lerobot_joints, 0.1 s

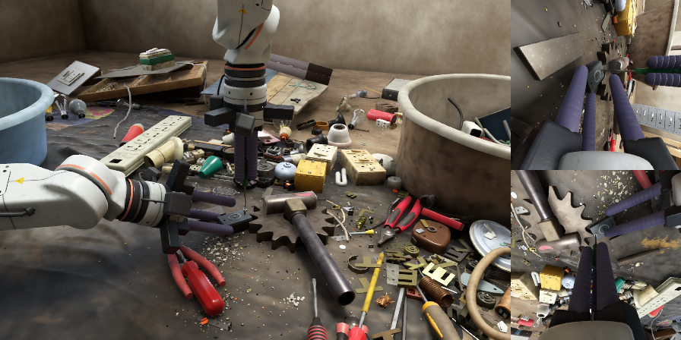R joints 108 0 23 62 -12 -59 -28, 730 -103 108, 0 0 -100, -93 36 0, 10. L joints 32 22 119 86 -164 -30 -49, 697 -77 32, 70 -56 -44, 35 -27 90, 40. Torso joints 31. Camera 186 -320 388, 85 31 -42, 35 -94 2
{"right_j1.pos": 108.2, "right_j2.pos": 0.1, "right_j3.pos": 22.5, "right_j4.pos": 61.8, "right_j5.pos": -12.1, "right_j6.pos": -59.4, "right_j7.pos": -27.6, "right_grip.pos": 8, "left_j1.pos": 31.8, "left_j2.pos": 21.5, "left_j3.pos": 119.1, "left_j4.pos": 85.9, "left_j5.pos": -164.2, "left_j6.pos": -29.6, "left_j7.pos": -49.2, "left_grip.pos": 35, "t1.pos": 30.6}

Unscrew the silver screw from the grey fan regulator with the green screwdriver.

{"right_j1.pos": 106.9, "right_j2.pos": 2.7, "right_j3.pos": 27.1, "right_j4.pos": 61.7, "right_j5.pos": -17.9, "right_j6.pos": -61.2, "right_j7.pos": -47.8, "right_grip.pos": 1, "left_j1.pos": 31.9, "left_j2.pos": 21.3, "left_j3.pos": 118.9, "left_j4.pos": 85.2, "left_j5.pos": -164.2, "left_j6.pos": -29.5, "left_j7.pos": -49.3, "left_grip.pos": 24, "t1.pos": 30.3}
